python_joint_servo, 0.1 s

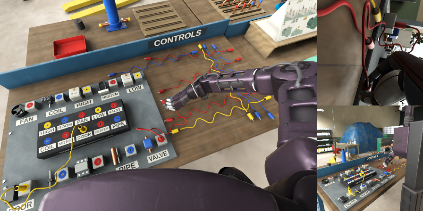R joints 75 36 -124 81 -7 45 -10, 435 -38 29, 37 71 -60, -88 47 0, 4, tips 13 27 104, 14 51 105, 5 37 57, -8 34 52, -17 34 47. Torso joints 726. Base. Head 0 62. Camera 116 -2 607, 47 0 -88, 0 -100 0
arm.servo_j([1.305, 0.633, -2.164, 1.406, -0.129, 0.788, -0.182])
arm.gripper.move(0.004)
arm.move_thumb(0.013, 0.027, 0.104)
arm.move_index(0.014, 0.051, 0.105)
arm.move_middle(0.005, 0.037, 0.057)
arm.move_ring(-0.008, 0.034, 0.052)
arm.move_little(-0.017, 0.034, 0.047)
torso.move(0.726)
base.move(0.000, 0.000, 0.000)
head.move(-0.001, 1.083)

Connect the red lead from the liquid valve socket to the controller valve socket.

arm.servo_j([1.375, 0.645, -2.174, 1.499, -0.138, 0.743, -0.120])
arm.gripper.move(0.000)
arm.move_thumb(0.014, 0.038, 0.101)
arm.move_index(0.015, 0.040, 0.101)
arm.move_middle(0.005, 0.036, 0.055)
arm.move_ring(-0.008, 0.034, 0.050)
arm.move_little(-0.017, 0.033, 0.045)
head.move(0.002, 1.082)
